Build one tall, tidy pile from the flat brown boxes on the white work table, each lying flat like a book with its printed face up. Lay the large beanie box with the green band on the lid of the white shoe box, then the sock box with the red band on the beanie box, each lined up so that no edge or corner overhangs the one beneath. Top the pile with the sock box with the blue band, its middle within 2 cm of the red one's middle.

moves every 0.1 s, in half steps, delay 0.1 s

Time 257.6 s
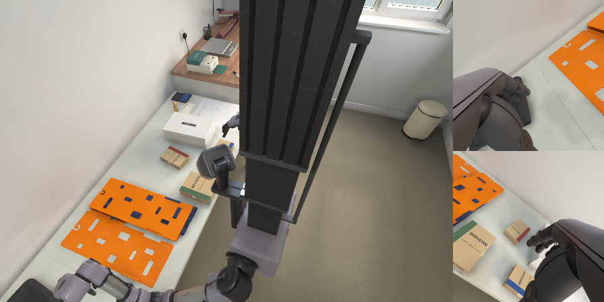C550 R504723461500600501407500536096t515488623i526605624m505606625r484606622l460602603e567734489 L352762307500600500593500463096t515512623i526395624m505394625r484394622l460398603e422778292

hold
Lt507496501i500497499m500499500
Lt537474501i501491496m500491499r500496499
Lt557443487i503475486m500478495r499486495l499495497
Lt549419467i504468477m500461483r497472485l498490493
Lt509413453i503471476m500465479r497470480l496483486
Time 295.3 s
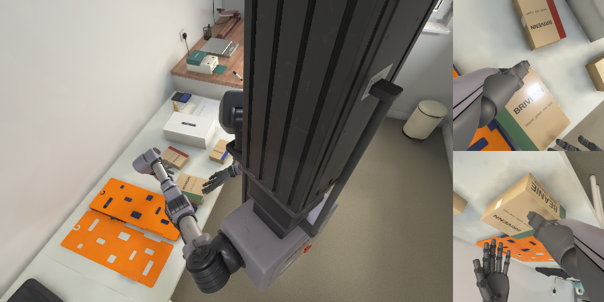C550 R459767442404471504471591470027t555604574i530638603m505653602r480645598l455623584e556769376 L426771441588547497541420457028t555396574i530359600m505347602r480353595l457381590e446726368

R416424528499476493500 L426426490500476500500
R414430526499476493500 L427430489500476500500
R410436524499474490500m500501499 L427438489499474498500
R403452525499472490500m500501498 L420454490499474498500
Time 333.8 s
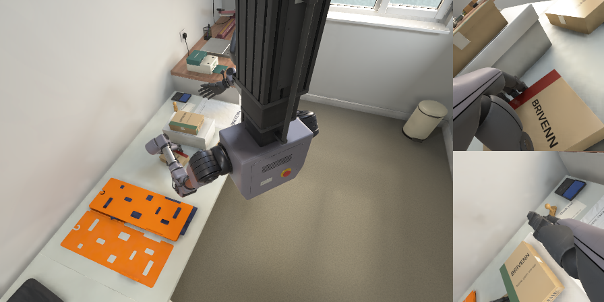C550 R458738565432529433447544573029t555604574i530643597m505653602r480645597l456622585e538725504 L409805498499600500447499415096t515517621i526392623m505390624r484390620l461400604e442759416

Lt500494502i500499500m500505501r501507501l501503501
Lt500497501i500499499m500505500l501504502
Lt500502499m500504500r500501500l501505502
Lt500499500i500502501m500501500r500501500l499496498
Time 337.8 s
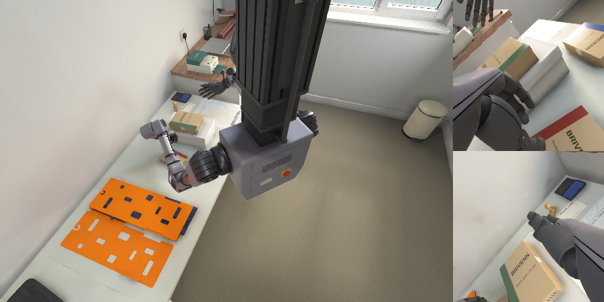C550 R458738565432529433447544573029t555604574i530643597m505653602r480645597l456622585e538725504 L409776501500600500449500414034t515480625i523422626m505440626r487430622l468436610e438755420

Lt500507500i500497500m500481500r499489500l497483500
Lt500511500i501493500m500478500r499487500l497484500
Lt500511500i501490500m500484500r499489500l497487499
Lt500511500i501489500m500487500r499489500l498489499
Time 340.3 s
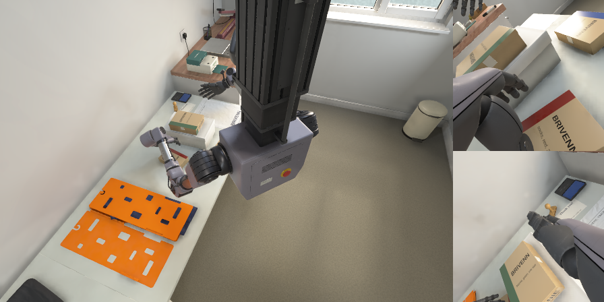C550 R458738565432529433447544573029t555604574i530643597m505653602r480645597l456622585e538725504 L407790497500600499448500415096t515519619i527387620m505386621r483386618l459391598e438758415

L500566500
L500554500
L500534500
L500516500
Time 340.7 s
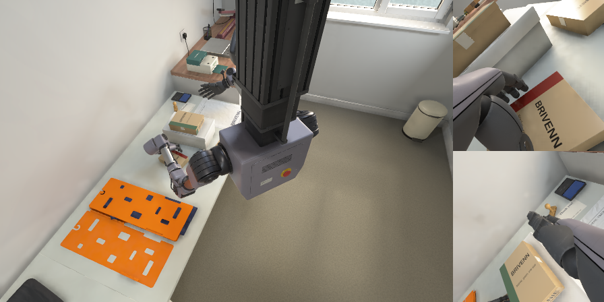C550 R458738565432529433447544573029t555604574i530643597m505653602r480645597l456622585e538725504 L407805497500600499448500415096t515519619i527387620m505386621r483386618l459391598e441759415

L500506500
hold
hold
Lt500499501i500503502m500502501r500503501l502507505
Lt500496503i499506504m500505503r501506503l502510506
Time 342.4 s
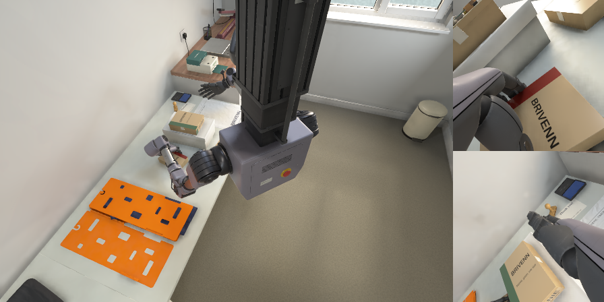C550 R458738565432529433447544573029t555604574i530643597m505653602r480645597l456622585e538725504 L407807497500600500448500415096t515513622i526394624m505399626r484399622l460396601e441759415

Li499512503r500504501
hold
Li500510503
hold
L500494500
L502484499
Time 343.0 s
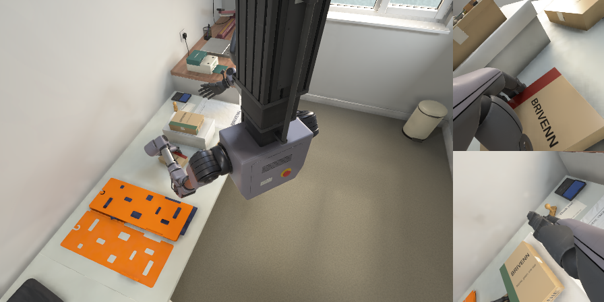C550 R458738565432529433447544573029t555604574i530643597m505653602r480645597l456622585e538725504 L407807497500600499448500415096t515511622i526394624m505399625r484399622l460397602e441759415

L500458500
L500434500
L498416501
L500408503t501482503i500510503m500510501r500505501
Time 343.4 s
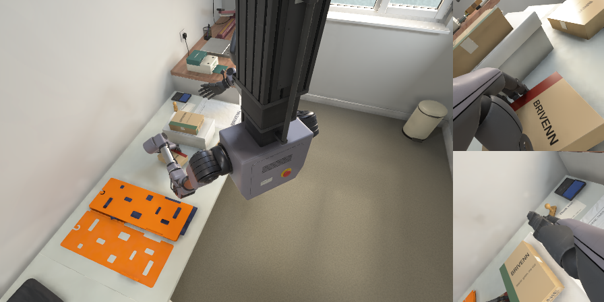C550 R458738565432529433447544573029t555604574i530643597m505653602r480645597l456622585e538725504 L408798497500600500448500415096t515510623i526396625m505398625r484398622l460397602e440759414

L502406511500498500500
L507408523
L515412539500496500500
L520416554500492500500
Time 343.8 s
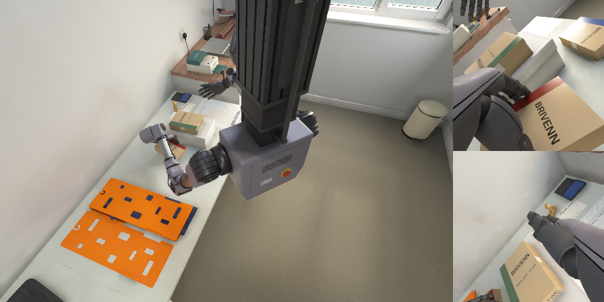C550 R458738565432529433447544573029t555604574i530643597m505653602r480645597l456622585e538725504 L408779499500600500448500414096t516510623i526396625m505398626r484398622l460397602e437756418

L525428566500492500500
L530436575500490500500
L533454585500490500500
L537472589500490500500t499482502i500509502r500505501
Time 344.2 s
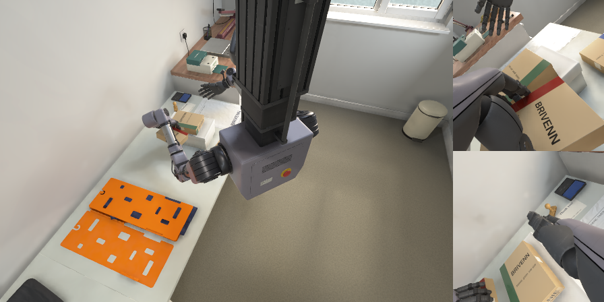C550 R458738565432529433447544573029t555604574i530643597m505653602r480645597l456622585e538726504 L413763512500600500454500411096t516510623i526396625m505398626r484398622l460397602e442749434

L537488589500488500500
L536496591501488502500
L534498589501490502500
L535498586503490500500
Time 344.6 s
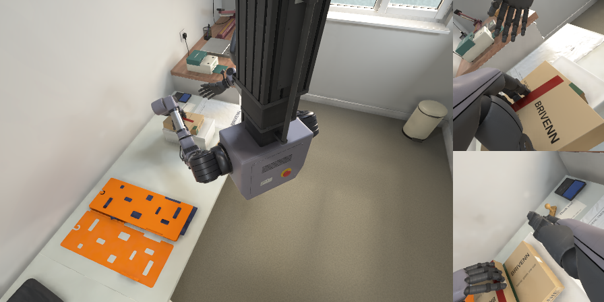C550 R458738565432529433447544573029t555604574i530643597m505653602r480645597l456622585e538726504 L421760532500600499462499408096t516509623i526396625m505398626r484398622l460397602e451740450

L528498573503490500500
L520500554501492502500t498485502i500510502m500512500
L510500533i500510503
L504500517t497485502i500510503
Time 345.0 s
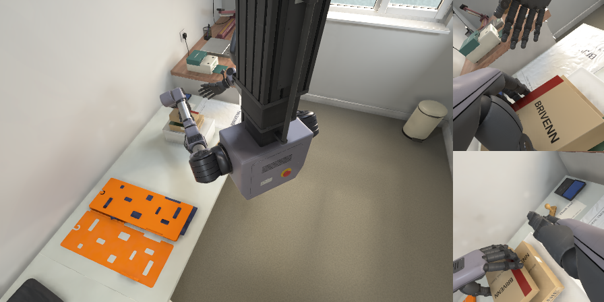C550 R458738565432529433447544573029t555604574i530643597m505653602r480645597l456622585e538726504 L427759547500600499468499405096t516508623i526396625m505397626r484398622l460397602e456730459

Li500510503
L500498500i500510502
L500498500t499484502i500509502
Li501509502
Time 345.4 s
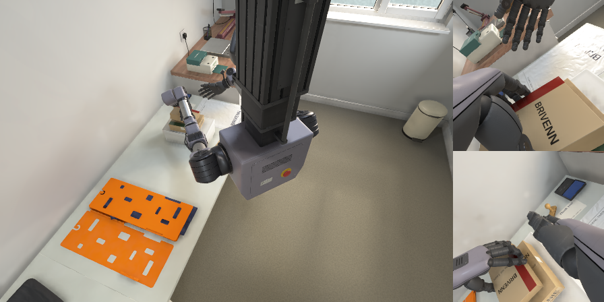C550 R458738565432529433447544573029t555604574i530643597m505653602r480645597l456622585e538725504 L428760550500600500469500405096t514509623i526396625m505398626r484398622l460397602e456729460

L498498501502500499500t500484502i501509502
L497498500503500495500i501509502r500507501
L497500497505500490500i501509502
L495504497507500484500i501509502
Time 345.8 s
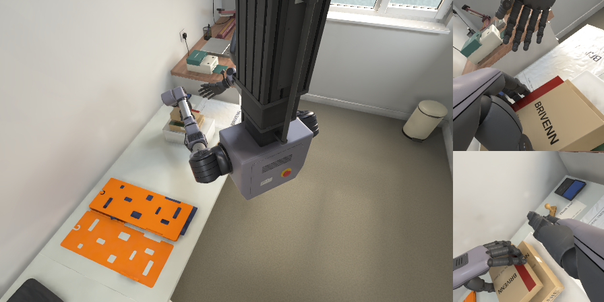C550 R458738565432529433447544573029t555604574i530643597m505653602r480645597l456622585e538725504 L428760550502600501468501405096t515509623i526396625m505398626r484398622l460397602e456729459

L496510498510500478500t499485502i501509502
L496514498510500484500i501509502r500507501
L499514498505500493500i501509502r500507501
L500510500i501508502r500507501
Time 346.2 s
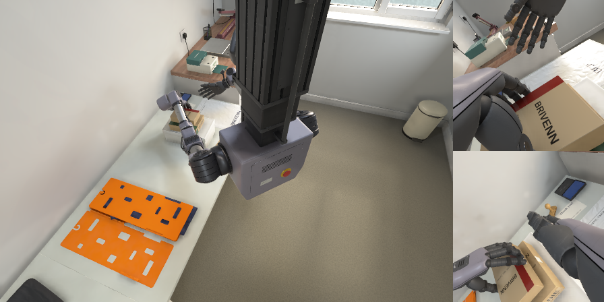C550 R458738565432529433447544573029t555604574i530643597m505653602r480645597l456622585e538725504 L428762549514599507469511406096t515509623i526396625m505398626r484398622l460397601e452732456

L498506501i501508502r500507501
Li501508502r500507501
Li501509502r500507501
Li501509502r500507501
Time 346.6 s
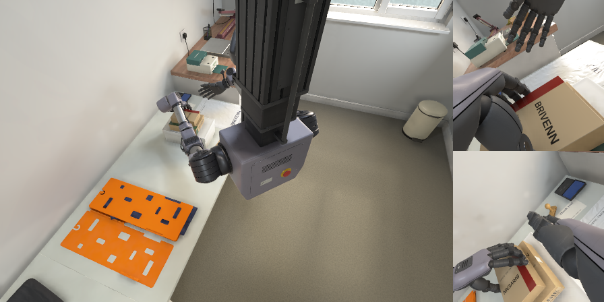C550 R458738565432529433447544573029t555604574i530643597m505653602r480645597l456622585e538725504 L428764549515599508469512406096t515509623i526396624m505398625r484398622l460397602e452732456

Li501508502r500507501
L500500500t499490502i501506502m500509501r500505501
Lt500496501i500502501m500503501r500502500
Lt500501500i500499500m500499500r500499500
Ll500499499
Lm500499500r500499500l500498499
Lt500499500i500499500r500499500
Lt500501500i500498500m500497500r500497500l499497498
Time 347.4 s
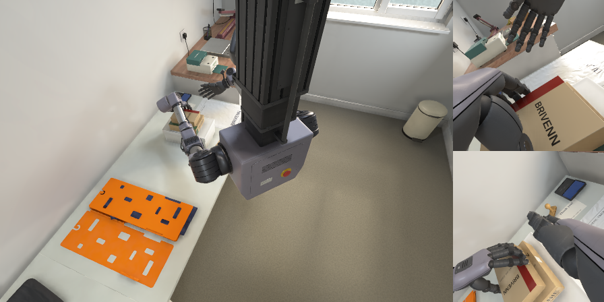C550 R458738565432529433447544573029t555604574i530643597m505653602r480645597l456622585e538725504 L428764549515599508469512406096t515513623i526394624m505396626r484396622l460396601e452732456

Lt500505498i500495498m500493497r499493498l499494496
Lt500508497i501494497m500490495r499491496l498491493
Lt500510495i501492496m500491495r499492495l498492494
Lt501504497i501494496m500496497l499495496
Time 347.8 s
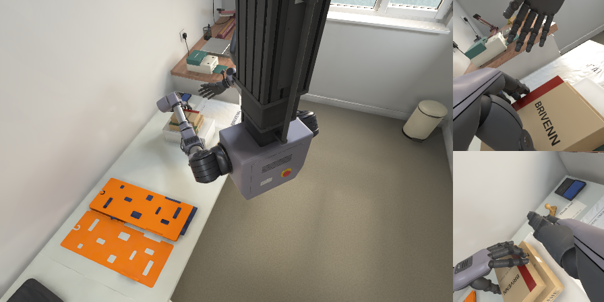C550 R458738565432529433447544573029t555604574i530643597m505653602r480645597l456622585e538725504 L428764549515599508469512406096t515518621i526391623m505389623r483389620l458389596e452732456

Lt500500499i501495497r500499499l500499499
Lt500498500m500501500l500501501
L498494494l500502501
L497482487l500502502
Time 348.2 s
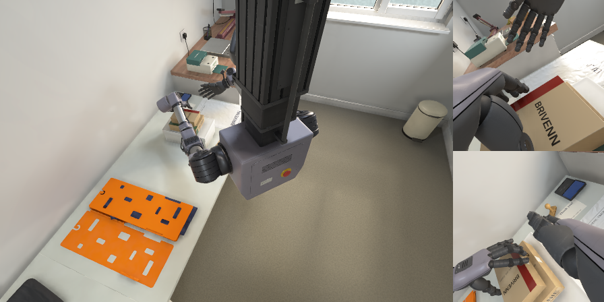C550 R458738565432529433447544573029t555604574i530643597m505653602r480645597l456622585e538725504 L428764549515599508469512406096t515521619i526389622m505385620r483385617l457385593e452732456

L490460469l500502502
L482438452l501502502
L475428434l501503502
L475430424l501503502
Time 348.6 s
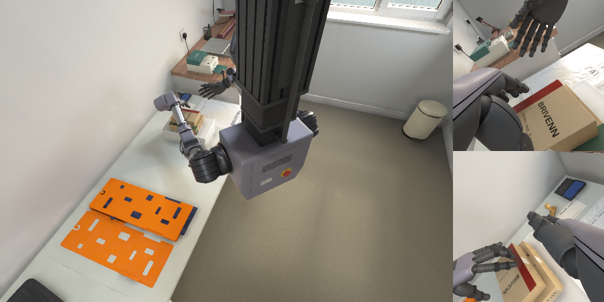C550 R458738565432529433447544573029t555604574i530643597m505653602r480645597l456622585e538725504 L426755543514599508469512406096t515521619i526389622m505385620r483385617l458387595e450735453

L476448429
L480472443l500501501
L487488464
L493496482
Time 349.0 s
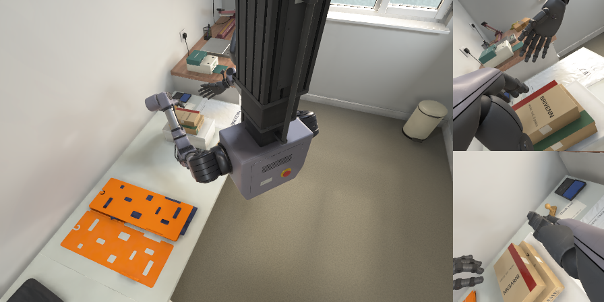C550 R458738565432529433447544573029t555604574i530643597m505653602r480645597l456622585e538725504 L421744528514599508470512406096t515521619i526389622m505385620r483385617l459390597e444740446

L498500494
hold
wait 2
Lt505497501
Lt534475504i501487492m500495500r500498499
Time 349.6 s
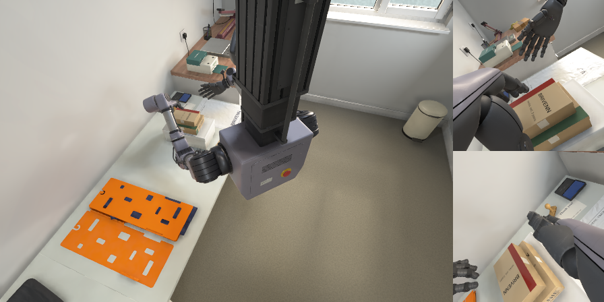C550 R458738565432529433447544573029t555604574i530643597m505653602r480645597l456622585e538725504 L420744526515599508469512406096t515521619i526389622m505385620r483385617l459390598e443741445

Lt558443493i502479487m500482496r499491496l499497498
Lt554415473i503474481m500473490r498479489l499495496
Lt515406456i502479482m500471484r498479487l498493493
Lt484430462i501489489m500480486r498483487l498491490
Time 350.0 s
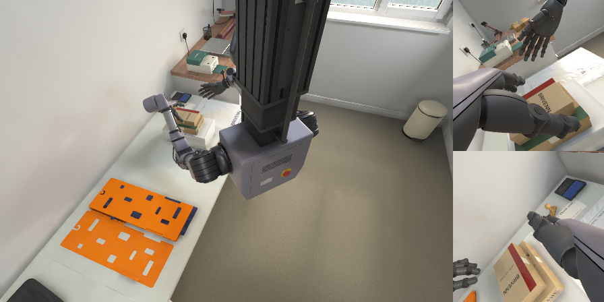C550 R458738565432529433447544573029t555604574i530643597m505653602r480645597l456622585e538725504 L420744526515599508469512406084t575468613i529370611m505367616r482375612l458387596e443741445

Lt475463480r499489491
Li500496495
Lt492495499m500499499r500498498
Lt493496500r500499499 B498497500
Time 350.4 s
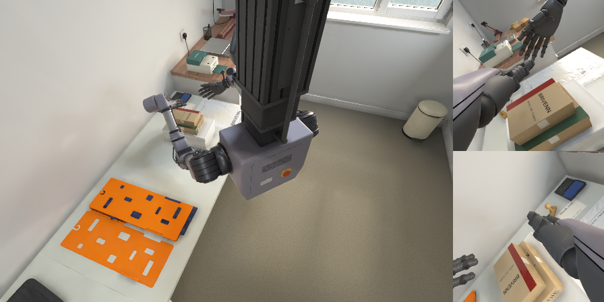C550 R458738565432529433447544573029t555604574i530643597m505653602r480645597l456622585e538725504 L420744526515599508469512406029t560399575i530362603m505347602r480355598l456381589e443741445

Lt493497500r500498497 B492488500
Lt498499500r500498498 B483476500
Lt502501500r500498498 B476464500
B471456500
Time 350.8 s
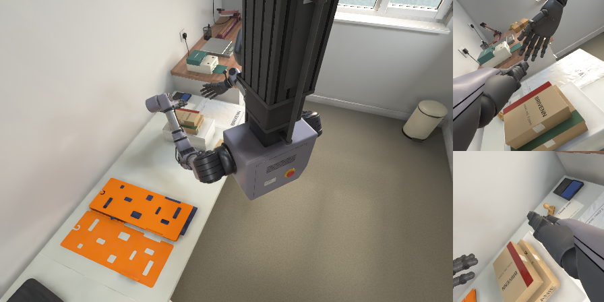C550 R464738564432529433447543573029t555604574i530643597m505653602r480645597l456622585e544725503 L425743525515599508469512406026t553395575i530361602m505347602r480355598l456381589e449741444

Lr500499498 B469453501
B469454501
B472459500
Lr500499498 B478468500
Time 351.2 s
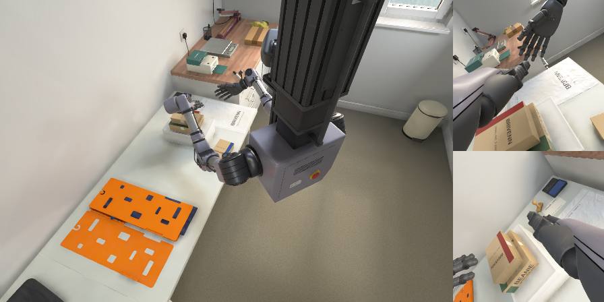C550 R487738561432529433447544573029t555604574i530643597m505653602r480645597l456622585e567725500 L449744522515599508470512406028t555396575i530361602m505347602r480356599l456381589e472741441

B486480500
hold
hold
Lr500497497
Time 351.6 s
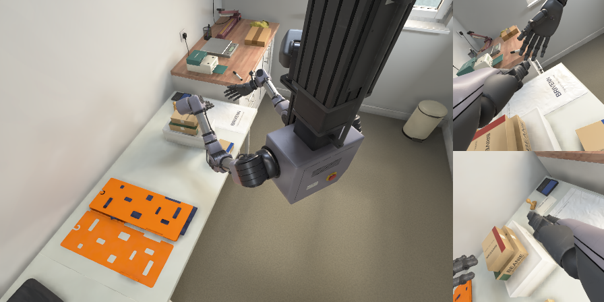C550 R499738559432529433447544573029t555604574i530643597m505653602r480645597l456622585e579726498 L461744520515599508470512406028t556396575i530361602m505347602r480358601l456381589e484741439

hold
Lr500497496
Lr500498497
Lr500500499
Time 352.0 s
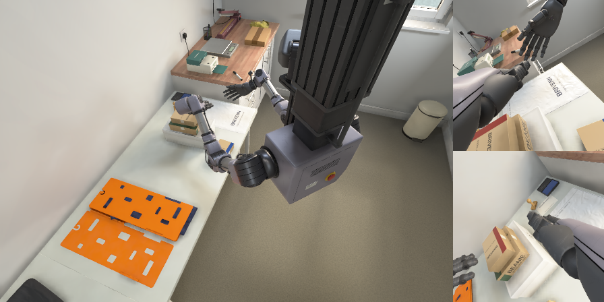C550 R498738559432529433447544573029t555604574i530643597m505653602r480645597l456622585e578725498 L460744520515599508469512406028t556396575i530361602m505347602r480355598l456381589e483741439

Lr500501501
hold
hold
R499500496496500498500 L500502500500498497500
R497502487492500494500 L500502497499494493500
